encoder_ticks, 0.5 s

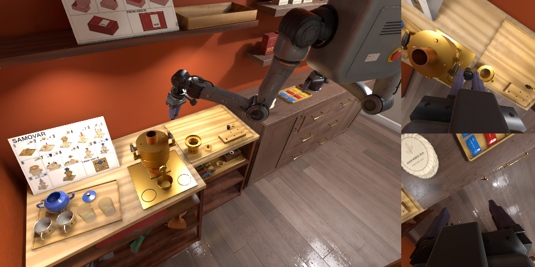R joints -15 6 -5 120 25 -96 -15, 367 -270 1066, 16 -1 -99, -7 -100 0, 94. L joints 4 4 61 103 -6 -96 -21, 278 643 1096, 11 19 -97, 57 -82 -9, 22. Torso joints 701. Base. Camera -565 763 1732, 71 -22 -67, -28 -96 3
1879,2113,1992,3415,2338,951,1880,94,2091,2099,2741,3224,1976,952,1814,22,701,0,0,2048

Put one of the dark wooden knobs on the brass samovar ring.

1879,2114,1992,3415,2338,951,1881,94,2130,2252,2826,3104,2035,934,1864,13,701,0,0,2048
